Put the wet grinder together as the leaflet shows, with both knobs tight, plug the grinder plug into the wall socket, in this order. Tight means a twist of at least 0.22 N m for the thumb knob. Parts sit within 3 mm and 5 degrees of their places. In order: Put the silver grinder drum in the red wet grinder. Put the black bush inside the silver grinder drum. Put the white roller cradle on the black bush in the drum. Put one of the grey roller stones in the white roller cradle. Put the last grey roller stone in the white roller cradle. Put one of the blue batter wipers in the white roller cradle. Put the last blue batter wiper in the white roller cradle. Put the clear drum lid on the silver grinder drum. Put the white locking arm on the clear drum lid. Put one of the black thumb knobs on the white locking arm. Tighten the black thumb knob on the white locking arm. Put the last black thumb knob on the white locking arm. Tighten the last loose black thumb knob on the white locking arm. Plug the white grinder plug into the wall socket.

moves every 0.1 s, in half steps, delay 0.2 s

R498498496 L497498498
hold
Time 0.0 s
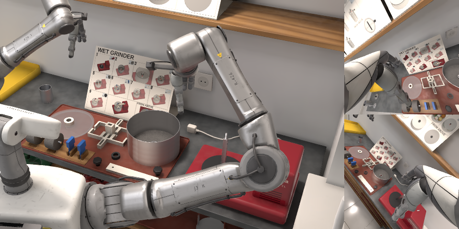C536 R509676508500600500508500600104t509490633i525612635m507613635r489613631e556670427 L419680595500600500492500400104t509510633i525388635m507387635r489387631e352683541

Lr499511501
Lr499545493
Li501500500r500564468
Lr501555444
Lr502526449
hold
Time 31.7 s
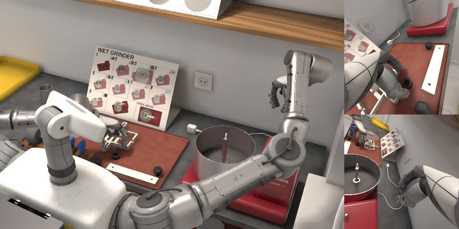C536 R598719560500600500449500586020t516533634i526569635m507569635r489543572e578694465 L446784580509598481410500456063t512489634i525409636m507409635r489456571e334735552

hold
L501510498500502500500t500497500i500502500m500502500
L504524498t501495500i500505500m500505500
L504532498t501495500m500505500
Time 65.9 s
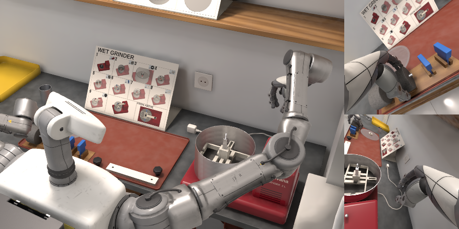C536 R598719560500600500449500586020t516533634i526569635m507569635r489543572e577694465 L383784593499600498460498408079t511495635i525400636m507400635r489456570e306697524

Lt500502500i501500500m500502500
Lt501497500i500505500m500505500
hold
Li500504500m500505500
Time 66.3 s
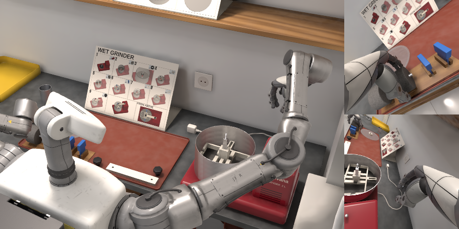C536 R598719560500600500449500586020t516533634i526569635m507569635r489543572e577694465 L383784593499600498460498408085t510499634i525398635m507399635r489456571e306697524

Lt501497500i500505500m500505500
Lt501497500i500505500m500505500
Lt501496500i500505500m500499500
Lt500501500i500501500m500498500
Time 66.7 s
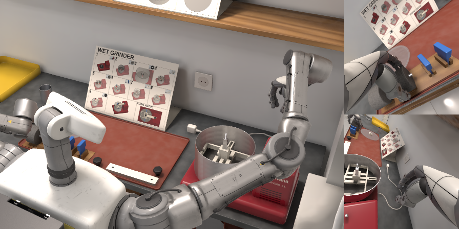C536 R598719560500600500449500586020t516533634i526569635m507569635r489543572e577694465 L383784593499600498460498408074t511495634i526404635m507405635r489456571e306697524

Lt500488500i500506500m500507499r500500499
Lt501474498i499513500m500515498r500500497
Lt503463494i499519498m499519496
Lt502464494r500500497
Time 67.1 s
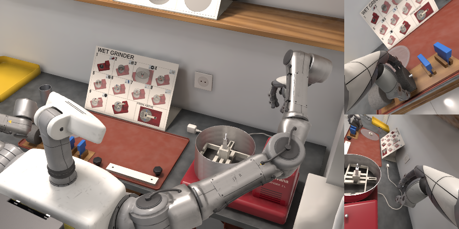C536 R598719560500600500449500586020t516533634i526569635m507569635r489543572e577694465 L383784593499600498460498408069t512492634i526407635m507407635r489456570e306697524

Lt503463493i498520498m499519496r500500497
Lt502463493r500500497
Lt502463493r500499497
Lt502463493i499520498r500499497
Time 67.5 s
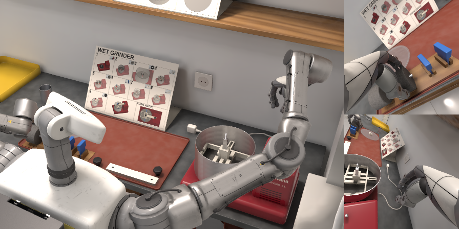C536 R598719560500600500449500586020t516533634i526569635m507569635r489543572e577694465 L383784593499600498460498408066t512491634i525408635m507408635r489456566e306697524

L499492497t502463493r500499497
L499484497t502463493r500499497
L499466497t502463493
L502446497t502463493r500499498
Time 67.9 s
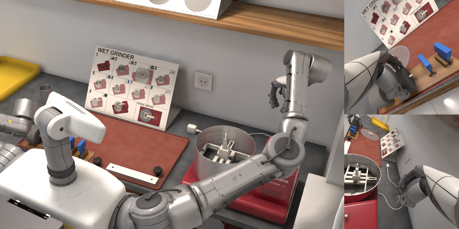C536 R598720560500600500449500586020t516533634i526569635m507569635r489543572e577694465 L383784593499600498460497408066t512491634i526408635m507408635r489455563e306697524

L502426497t502463493r500499499
L504416493t502463493
L515414491t502463493
L531418489t502463493
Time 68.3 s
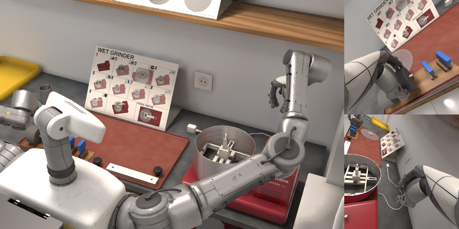C536 R598719560500600500449500586020t516533634i526569635m507569635r489543572e577694465 L383773593499600498460498408066t512491634i526408635m507408635r489454560e307688522

L556428484500502500500t502463493
L580438476t502463493
L602446471t502463493e511624579
L615450470t502463493e540636604
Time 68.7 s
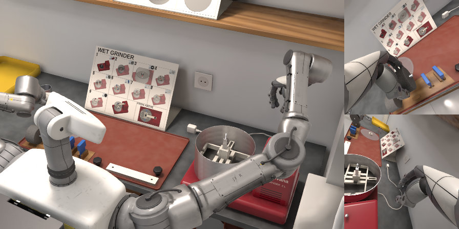C536 R598719560500600500449500586020t516533634i526569635m507569635r489543572e577694465 L392757591499600498460498409066t512491634i526409635m507408635r489454560e309681521

L623454468503502499500t502463493e573626616
L625454465t502463493e600596617
L627452466t502463493
L627452466t502463493
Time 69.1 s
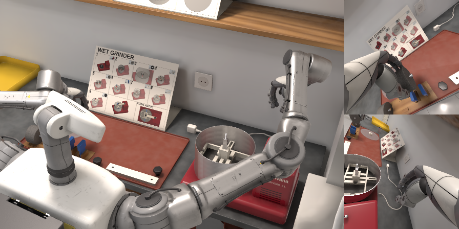C536 R598720560500600500449500586020t516533634i526569635m507569635r489543572e577694465 L415748585499600499459499409066t512491634i526409635m507408635r489454560e315705539

L625456465500502500500t502463493
L623454465t502463493
L622454467501502498500t502463493e644482560
L623454465t501463493e630440546
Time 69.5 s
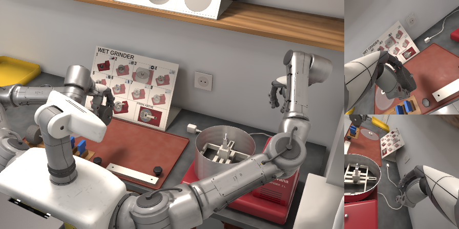C536 R598720560500600500449500586020t516533634i526569635m507569635r489543572e578693464 L442739578499600499459499409066t512491634i526409635m507408635r489454560e343716561

L620454466t501463493e622426532
L618454465501502498500t501463493e618424520
L620454466t501463493e619424508
L619454467t501463493e616424497
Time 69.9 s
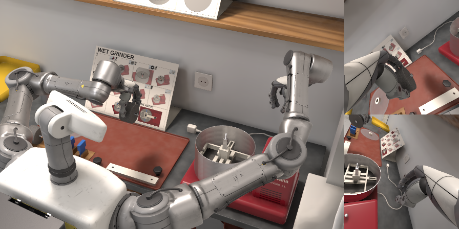C536 R598720560500600500449500586020t516533634i526569635m507569635r489543572e578694464 L468731571499600500458499409066t512491634i526409635m507408635r489454560e371706571

L620460466t501463493e621450490
L621464464502502497500t501463493e625472483
L620472461t501463493e623482475
L620478458t501463493e622486467
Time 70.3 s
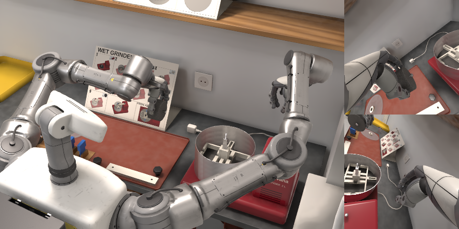C536 R599720560500600500449500586020t516533634i526569635m507569635r489543572e578693464 L495723564498600500458499409066t512491634i526409635m507408635r489454560e398691571

L618484457t501463493e617488459
L619488456t501463493e615492451
L620492454500502496500t501463493e614496442
L620494454t501463493e609500435
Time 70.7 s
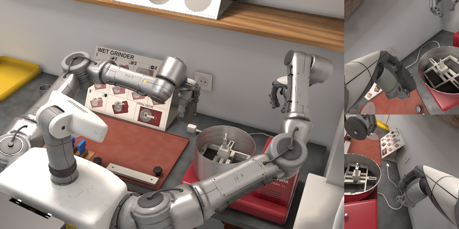C536 R599720560500600500449500586020t516533634i526569635m507569635r489543572e578693464 L521720555498600500457500410066t512491634i526409635m507408635r489454560e424686563

L618496455t501463493m500518497e606500425
L615500455t501463493i498520498e602500416
L603512459503500495500t501463493e589508417
L586526467t501463493m499519496e574520426
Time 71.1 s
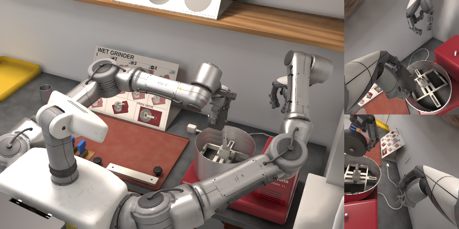C536 R599720560500600500449500586020t516533634i526569635m507569635r489543572e578693464 L547720545498600500456499410066t512491634i526409635m507408635r489454560e448685549

L556546479t501463493e550534452
L533564490500502496500t501463493e530544476
L512576500t501463493e518552495
L500580504t501463493e506556506
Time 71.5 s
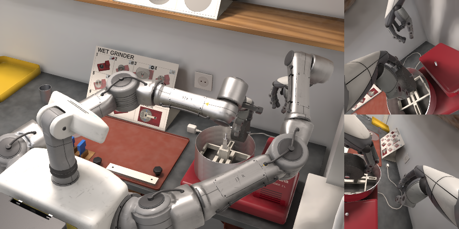C536 R599720560500600500449500586020t516533634i526569635m507569635r489543572e578693464 L564728538499600502456501410066t512491634i526409635m507408636r489454560e464687534

L494572501t501463493e503546507
L496554500t501463493
L496530500t501463493
L496514500t501463493
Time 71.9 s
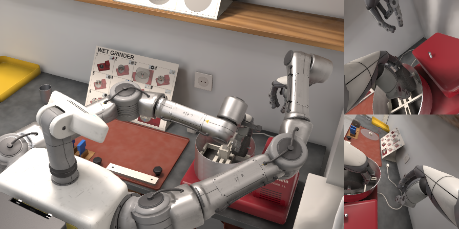C536 R599720560500600500449500586020t516533634i526569635m507569635r489543572e578693464 L565744539500600502456502410066t512491634i526409635m507409636r489454560e465697534

Lt501463493
Lt501463493
L496494500t501463493
Lt501463493
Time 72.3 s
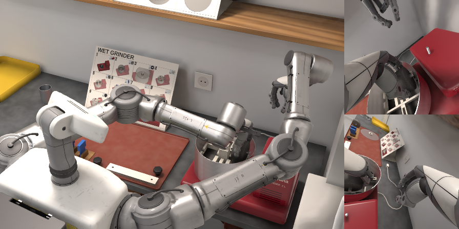C536 R599720560500600500449500586020t516533634i526569635m507569635r489543572e578693464 L566748539500600502456502410066t512491634i526409635m507409636r489454560e465701535

Lt501463493
Lt501463493
Lt501463493
Lt501463493
L493494500t501463493
Lt501463493
L493492500t501463493
Lt501463493
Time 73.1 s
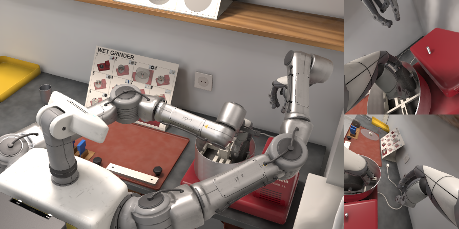C536 R599720560500600500449500586020t516533634i526569635m507569635r489543572e578693464 L565748539500600502456502410066t512491634i526409635m507409636r489454560e465701535

Lt501463493
Lt501463493
L496500502499498502500t501463493
L497510508498496506500t501463493e511498483
L497520508497496508500t501463493e513492480
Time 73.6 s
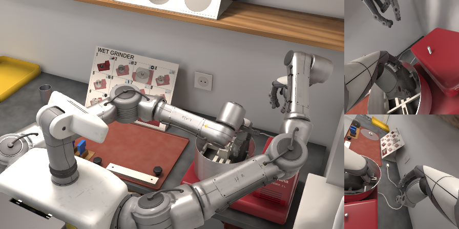C536 R599720560500600500449500586020t516533634i526569635m507569635r489543572e578693464 L565748539500600501456501410066t512491634i526409635m507409636r489454560e465701536

L497524505t501463493e513492484
L496528502t501463493e509494489
L494528501t501463493e504496493
L496526500t501463493e507494490
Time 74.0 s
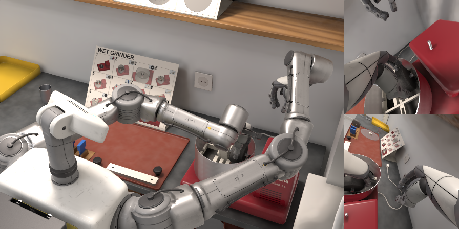C536 R599720560500600500449500586020t516533634i526569635m507569635r489543572e578693464 L565754541496600500458498409066t512491634i526409635m507408636r489454560e466699533

L496518500t501463493e507494490
L495512497t501463493e505498492
L494510498t501463493
L496508500t501463493
